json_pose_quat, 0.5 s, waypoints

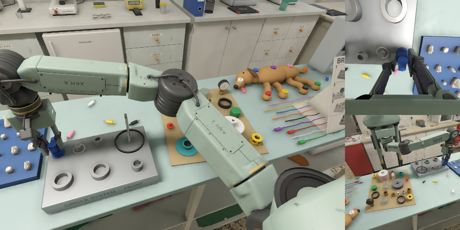R 612 475 91, 0 0 -100, -7 100 0, 27. Base. Camera 192 255 558, 68 -24 -69, -28 -96 5
{"arm": {"position": [0.612, 0.475, 0.091], "rotation": [0.002, 0.035, -0.999, 0.002], "gripper": 0.027}, "base": [0.000, 0.000, 0.000]}

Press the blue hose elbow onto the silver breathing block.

{"arm": {"position": [0.611, 0.475, 0.092], "rotation": [0.001, 0.031, -1.000, 0.000], "gripper": 0.016}, "base": [0.001, 0.000, 0.001]}
